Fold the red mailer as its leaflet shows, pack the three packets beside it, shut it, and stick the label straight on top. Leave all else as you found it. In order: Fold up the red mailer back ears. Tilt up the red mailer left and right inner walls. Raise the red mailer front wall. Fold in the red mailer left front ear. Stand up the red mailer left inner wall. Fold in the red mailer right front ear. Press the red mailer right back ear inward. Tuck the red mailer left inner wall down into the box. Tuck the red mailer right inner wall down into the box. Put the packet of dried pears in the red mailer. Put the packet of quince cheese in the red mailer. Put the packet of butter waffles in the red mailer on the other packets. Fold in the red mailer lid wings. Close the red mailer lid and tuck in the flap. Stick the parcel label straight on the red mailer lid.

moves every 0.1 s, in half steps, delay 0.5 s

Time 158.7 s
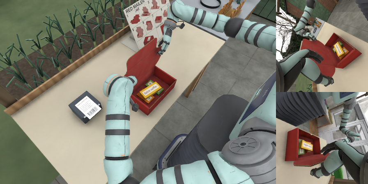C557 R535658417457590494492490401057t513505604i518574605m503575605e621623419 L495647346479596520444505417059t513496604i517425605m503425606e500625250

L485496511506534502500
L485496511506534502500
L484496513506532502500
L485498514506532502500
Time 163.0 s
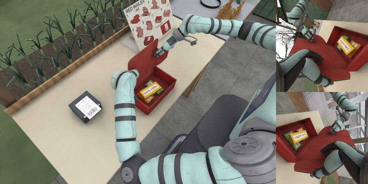C557 R537659411469590530424495435059t511502605i518574605m504573605e639628422 L498659366467591526447505416059t511497605i517425605m504426605e506638266

R507500486500482500500t500497500i500504500m500499501 L516500494501518498500t500506501i500497501m500501501
R504498491500488500500t500491501 L511498495500512500500t500512501i500493501
R502498494t500488501 Lt500515501
Rt500494500 Lt501509500
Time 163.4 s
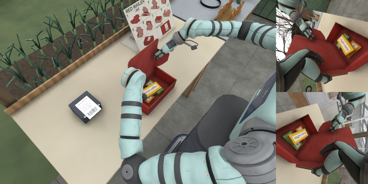C557 R538660408475591534420500440038t512515604i518563605m504568604e638628422 L501660365463590521451500413037t513483604i517436605m503432604e506638267

R501496498
Rt501500500i500498500m500497500 Lt501500500i500503500m500503500
R505498493500492500500t501507500i500497500m500498500 L508498498500508500500t501492500m500502500
R506500487500486500500t501514499i500493499m500497499 L514500497500514500500t501485499i500507499m500503499
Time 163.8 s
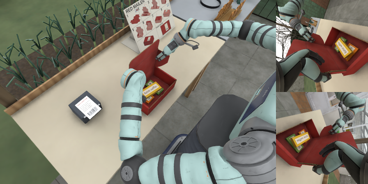C557 R539660406472591532426500433044t512510605i518566605m504567605e638627422 L503660365465590524444500417044t512490604i517434605m503433605e505638266

R505500486500486500500t501520498i500490499m500496499 L512500496500512500500t501479498i500509499m500504499
R502500489500490500500 L509500497500510500500i500508499
R501500491500494500500t501514497i500494499m500497499 L508500498500508500500t501486497i500506499m500503499
R502500494500494500500t501511497m500498499 L506498499500506500500t501489497i500504499m500502499
